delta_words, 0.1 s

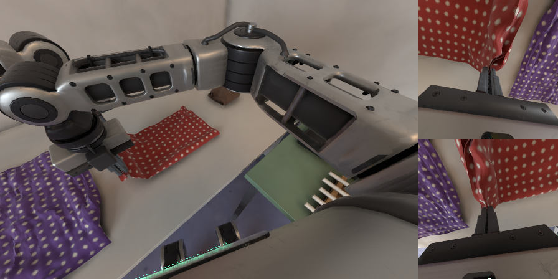R -213 315 160, -2 100 2, 77 0 64, 2. L -301 316 282, -1 100 2, -77 0 -64, 3. Base. Head -17 52. Camera 1211, 0 78 62, 100 0 0

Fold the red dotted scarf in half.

R right 15 up 19 away 13 tipaway 1 tipleft 1 close 1 L right 13 up 19 away 11 tipleft 1 open 1
